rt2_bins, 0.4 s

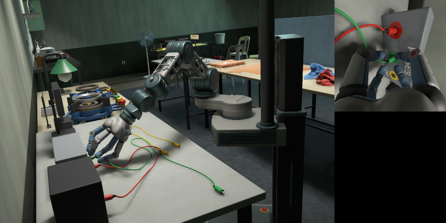R 572 459 65, 64 46 -61, 76 -33 56, 41, tips 0 -33 158, 27 0 157, 0 27 158, -29 0 157. Base. Camera 61 1387 502, 23 -93 -29, -97 -21 -10

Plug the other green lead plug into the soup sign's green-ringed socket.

0 119 126 135 128 128 128 195 128 132 128 128 128 128 128 129 128 128 128 128 128 128 128
